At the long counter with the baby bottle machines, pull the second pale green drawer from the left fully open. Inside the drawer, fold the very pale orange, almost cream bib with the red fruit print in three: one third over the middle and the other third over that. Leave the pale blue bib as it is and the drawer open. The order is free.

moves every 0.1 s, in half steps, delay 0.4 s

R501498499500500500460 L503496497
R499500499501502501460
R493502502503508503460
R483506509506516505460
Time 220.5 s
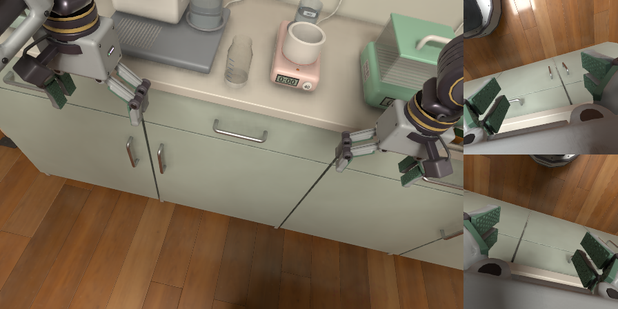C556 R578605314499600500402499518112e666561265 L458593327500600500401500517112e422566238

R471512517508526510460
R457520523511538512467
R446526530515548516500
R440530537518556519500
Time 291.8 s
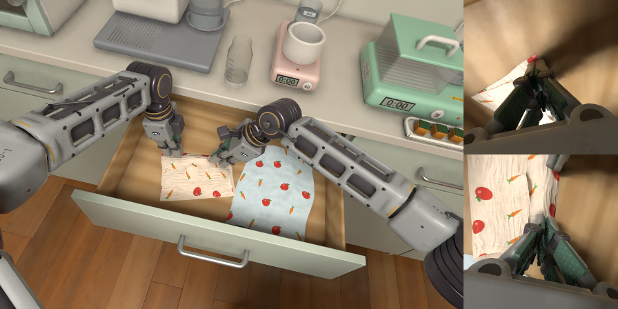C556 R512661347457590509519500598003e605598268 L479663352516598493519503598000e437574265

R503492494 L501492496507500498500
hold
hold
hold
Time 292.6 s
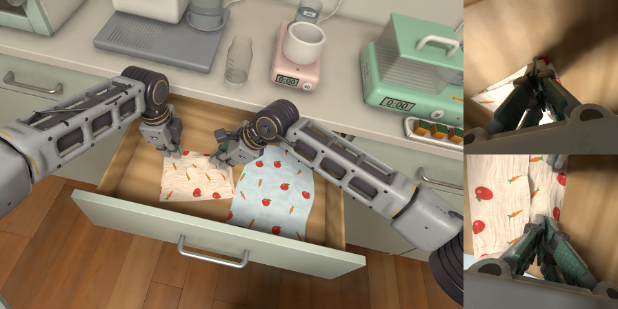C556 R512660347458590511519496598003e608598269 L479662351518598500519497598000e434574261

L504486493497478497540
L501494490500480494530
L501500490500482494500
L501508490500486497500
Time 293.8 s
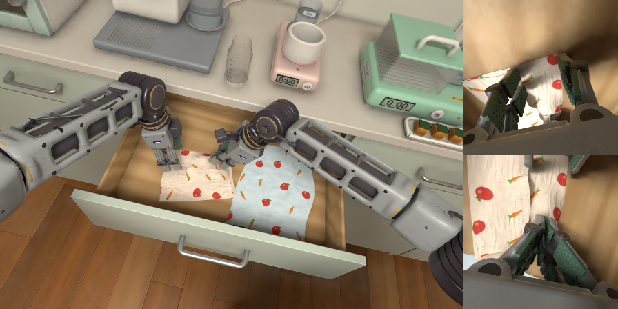C556 R512660347458590511519497598003e608598269 L480663349521598501495500600055e432575259

R499496499 L499504501500510500490
R499496499500500503500 L497504500500512500490
L499504499500512500490e509496511
R500498497 L497504500500512500490
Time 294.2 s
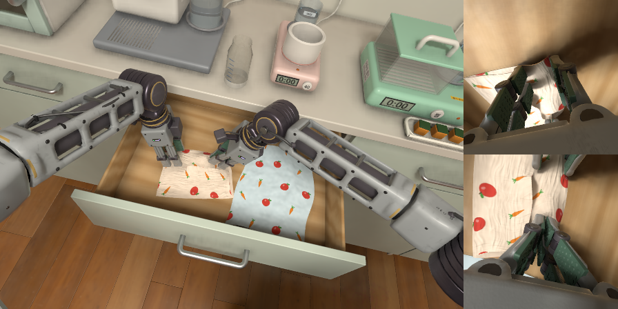C556 R511660347457590512519496598003e607598268 L480662350521598499503501600038e434575261

L496504502500512500490
R499498499 L496504502500512500491
L496504502500510500495
R500496497 L497500500503506500500
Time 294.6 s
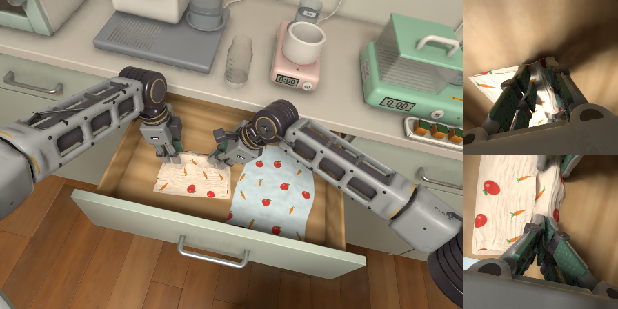C556 R511660347456589512519496598003e607598268 L479662351521598497510500599018e435574262

L499498499
L500494497506502500500
L500492497507502498500
L500492497
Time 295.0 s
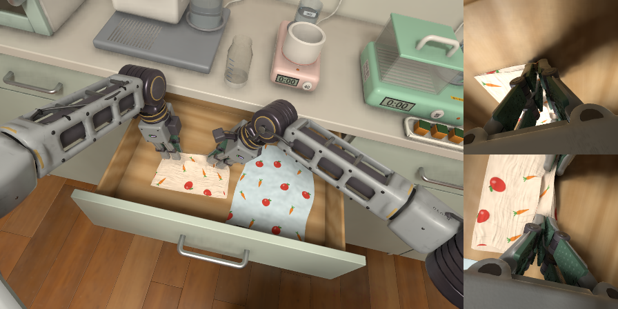C556 R510660347456589512519496598003e606598268 L479663352521598496518501598003e435574263

L501494496503500500500
hold
hold
hold
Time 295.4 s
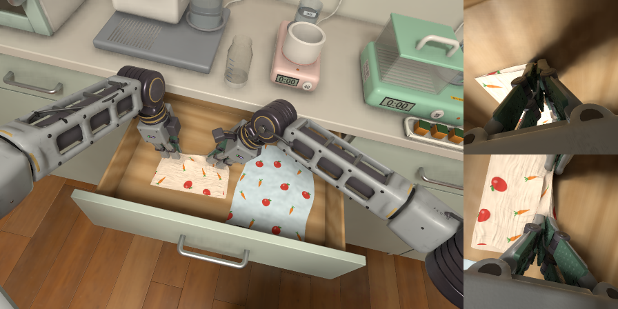C556 R510660347456589512519496598003e606598268 L478662352521598499519497598003e434574261

hold
hold
R503496494
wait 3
R503496494513500498500 L500492494513500498500
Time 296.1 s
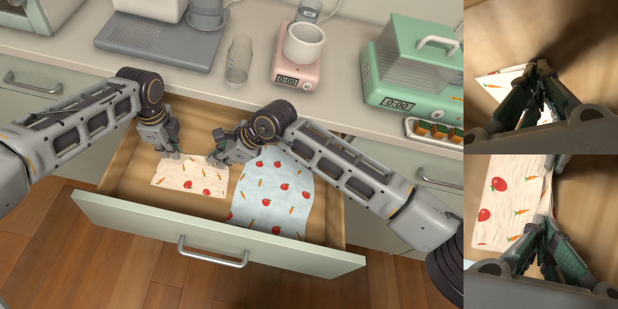C556 R510660347456589512519496598003e606598268 L478662351521598500519496598003e433574261

R501494490527500494500 L500490492527500494500
R501492484535500491500e543502509 L499488489535500494500
R499490483536500493500 L501488487536500493500
R499492483536500493500 L499490486536500493500
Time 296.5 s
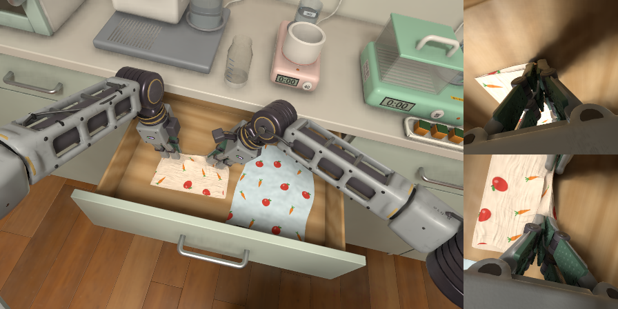C556 R510660347457589515519493598003e608599269 L478662351522598503519493598003e432575259

R499494486535500491500 L499492486536500493500
R499496486533502490500 L502494486534500493500
R499496486531502490500 L502494486532500494500
R498496487526502492500 L502496489527500494500
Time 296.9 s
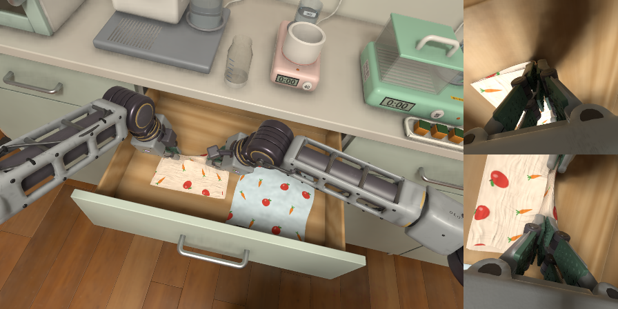C556 R510659344462584538518466592003e618597271 L478660349526592528518467593003e424578244

R499498489519502493500 L501498490521500495500
R500498492511500497500 L503498494511500497500
hold
hold
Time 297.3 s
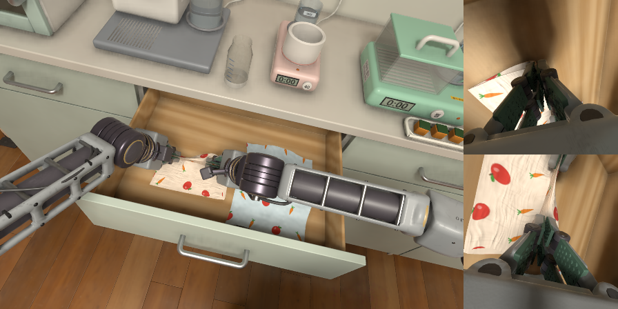C556 R509658341468576557516445582003e620594272 L478660347530582549516445582003e420581232

hold
hold
L500496497
hold
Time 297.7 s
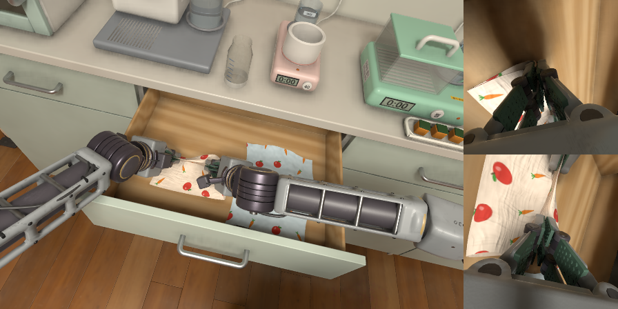C556 R509659340469574560515441579003e619594272 L478660346531579553515441579003e419582230

R500498500
hold
R501496499
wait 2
R503498494487502502509 L500496494489500503509
R502498489475502504523 L501498490476500505523
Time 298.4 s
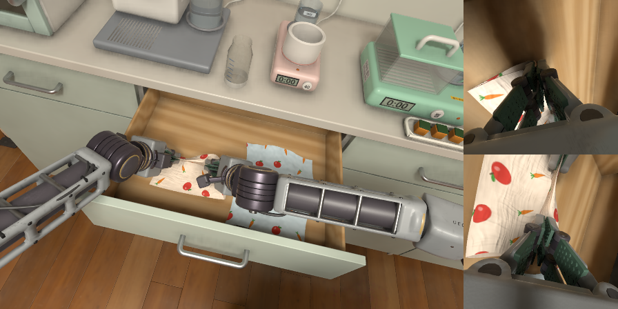C556 R508659341469574560515441579003e619594272 L478660346531579553515441579003e419582230

R499496486463502505500 L501496490462500509500
R498496482455502505522 L499496489451498512524
R496498478452500505500 L499498486450498514500
R496498478453500504512 L501498484454500512516
R495494476459502503500 L501496487460500512500e536476570
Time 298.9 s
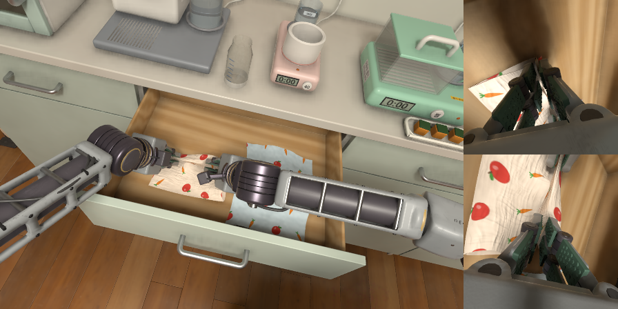C556 R509659339469580551517451586024e618595272 L478660345529586543516452586025e420580235

R496492475469502502500 L499496489467500510500e534476563
R497484476479500502500 L500494494476500508500
R498476479485500502500 L501496496482500508500
R498466485489500503500 L503494500488500508500
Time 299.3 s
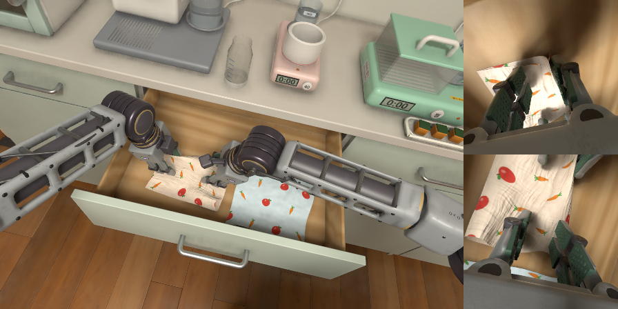C556 R507659335466592521518484597046e612597270 L477660343521597510518486597051e426576249

R498466487490500502500 L504494501492500506500
R501476493 L503494500
L500496500499500501500
hold
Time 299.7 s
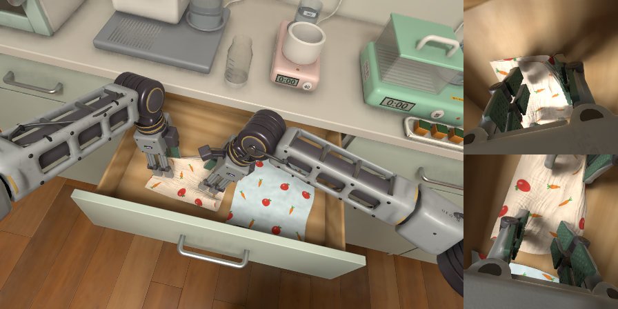C556 R507655331465593506519500598046e610596270 L478660342515599494519504598050e431574257

hold
R501498499500500500496 L503494506503500500496
R499498499500500500492 L505490513504500501492
R497498497 L508484515504500501500
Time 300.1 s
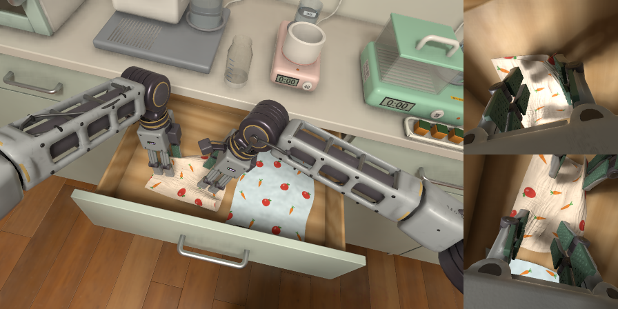C556 R506652330464593503519504598046e610595270 L478659343513599491519507598050e432573259

R498498496501500501496 L509478511506500500496
R498498496 L509474502
R497500497 L507474493500500500497
R496500496 L508482485500500500500
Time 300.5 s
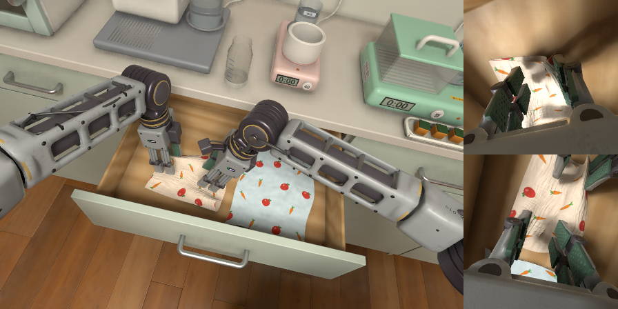C556 R506652330464593503519504598038e609595270 L478659345513599492519505598043e433573260

R497502494 L506492481
L506502481
R500498494 L505506483
L502506489
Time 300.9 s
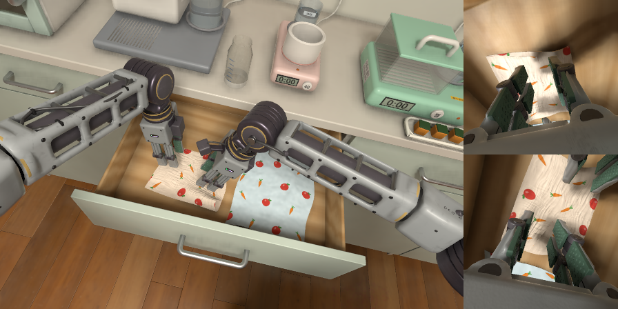C556 R505653330464593504519503598034e608596270 L480654345513599494519504598034e432572258

hold
hold
hold
R506510500497500497500 L502508504497500500500
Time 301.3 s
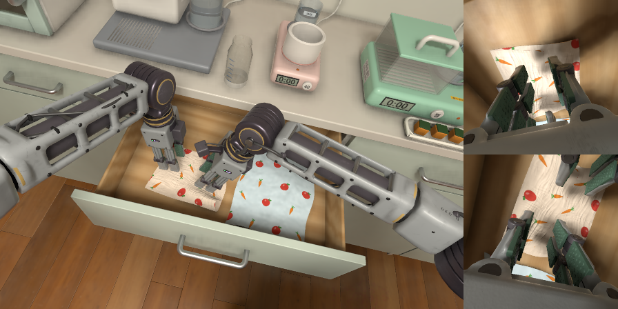C556 R504653330464593504519503598034e608596269 L481655342513599494519503598034e431573256

R510522504496500496500 L503520511496500502500
R510526504 L503524511
R511522502 L502522507
R507516498 L501516501
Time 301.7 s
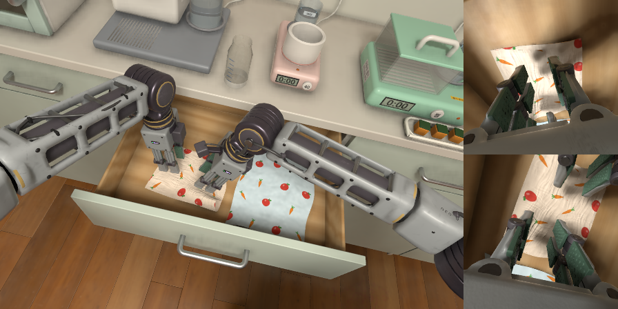C556 R505654330465593503519504598034e607596269 L480656342513599494519504598034e431573257

R503512497500500500507 L501512499500500500509
R500506494 L498506493501500499500
R500502494503500500514 L496504486503500500518
R497502494 L495504485e495498493
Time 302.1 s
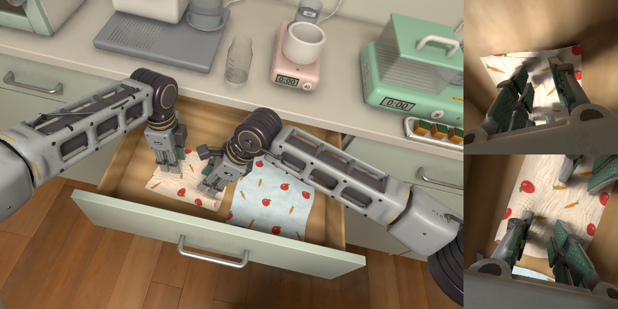C556 R506660331465594502519505598034e607598268 L481662344513599492519505598034e433574261

R497502494500500500521 L496502486501500499509
R497504494500500500500 L495504485
R497504494503500500521 L495504485500500500511
R498502496 L494506483
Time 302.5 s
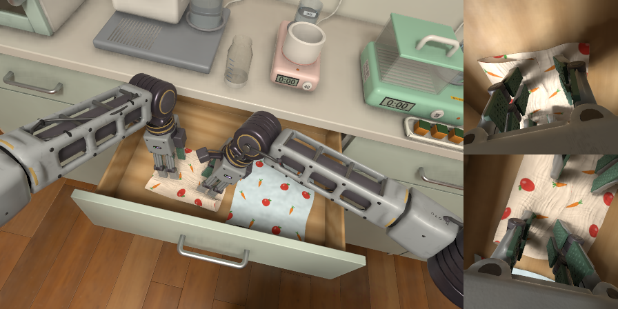C556 R506661330466594503519504598034e606598268 L480663343513599494519504598052e432574259

R498502496500500500506 L496504483500500500511
R497502494 L495506482
R497502494501500501507 L494506483500500500510
R495502493 L494508483
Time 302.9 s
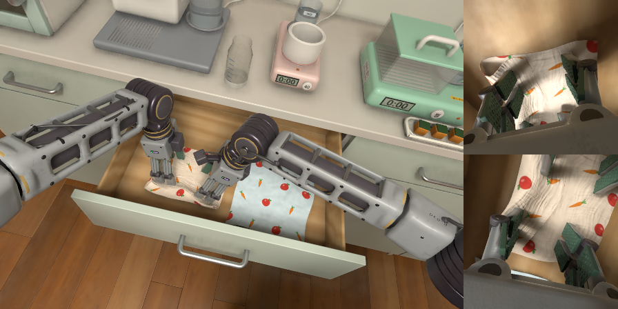C556 R505661330466594504519503598062e606598268 L479663340513599495519503598072e430575256

R498502496 L498508485
R498502496500500500500 L498506487503500500500
hold
L497504494500500500500
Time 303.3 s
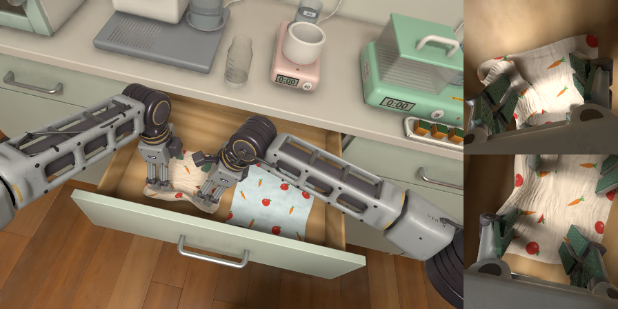C556 R504662329466594504519503598076e606599268 L478664337513599495519503598090e429575254

L498504496
hold
hold
R504488498503500503497 L500496494500500503500
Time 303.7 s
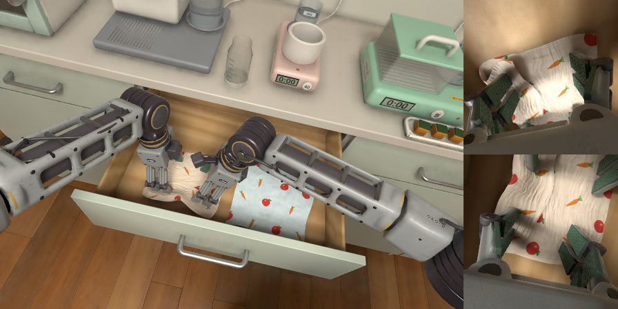C556 R504662329466594504519502598076e605599268 L478665336513599496518502598089e428576253

R508476500504500504490 L501486496499500504490
R516468512505500507490 L507478498500502506490
R522468526503500508490 L513472501503502508476
R525476544503500511500 L523478499502500510500
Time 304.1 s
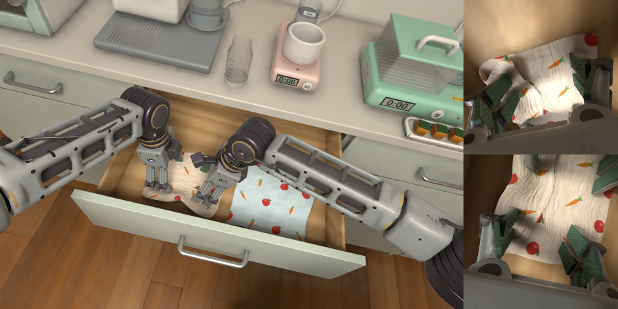C556 R504661329466594505518502598074e606599268 L478664336513599495518502598089e428576253

R521488554502500513500 L527488494499500510484
R518504554502500513500 L527502494499500510500
R512516546502500510500 L521510495500500508500
R506522529 L514516494e514496521
